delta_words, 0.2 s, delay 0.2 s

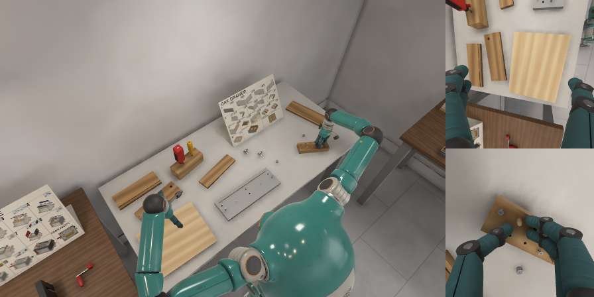R 566 1354 1038, 0 100 -8, -76 -5 -64, 18, tips 0 -18 146, 12 16 146, -12 17 147. L -232 1067 492, 1 93 36, 60 28 -75, 126, tips 0 80 143, 12 -79 144, -12 -79 144. Base. Camera 1403, -1 80 60, 100 2 0

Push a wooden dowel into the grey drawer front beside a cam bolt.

R right 0 tipaway 0 close 13t500507500i500493500m500493500 L right 0t500501500i500500500m500500500 B500500500
